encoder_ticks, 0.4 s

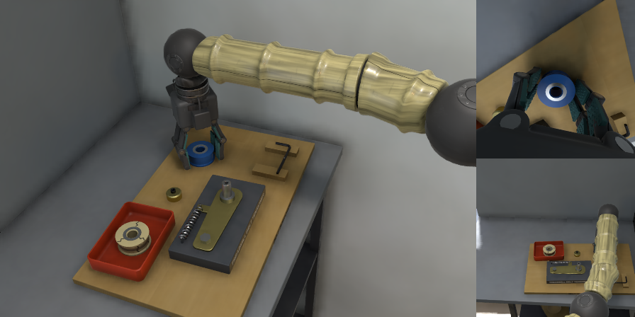R joints 97 -11 77 37 -74 -87 -142, 928 238 32, 0 0 -100, 14 -99 0, 62. Torso joints 482. Camera 142 322 660, 75 -16 -64, -24 -97 -5
3150,1921,2919,2464,1202,1062,436,62,482

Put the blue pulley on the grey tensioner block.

3152,1921,2919,2464,1203,1060,436,50,482
